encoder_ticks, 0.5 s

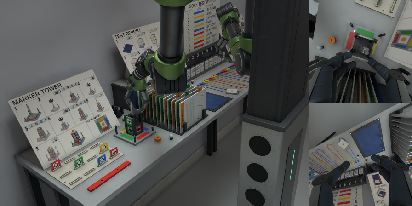R joints 45 -11 128 -29 -84 -114, 329 -517 263, 29 -11 -95, 34 94 0, 50, tips 0 -34 145, 12 33 146, -12 33 146. L joints -40 14 75 -38 -72 -125, 505 -31 112, -3 16 -99, 98 22 1, 30, tips 0 25 145, 12 -27 147, -12 -16 145. Torso joints 845. Base. Camera -380 841 715, 60 -68 -43, -77 -64 -6
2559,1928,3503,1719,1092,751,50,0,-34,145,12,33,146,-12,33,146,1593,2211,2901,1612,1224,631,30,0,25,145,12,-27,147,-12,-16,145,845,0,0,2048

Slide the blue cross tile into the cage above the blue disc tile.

2559,1928,3503,1718,1092,751,49,0,-34,145,12,33,146,-12,33,146,1593,2211,2902,1612,1224,631,40,0,30,145,12,-31,147,-12,-23,145,845,0,0,2048
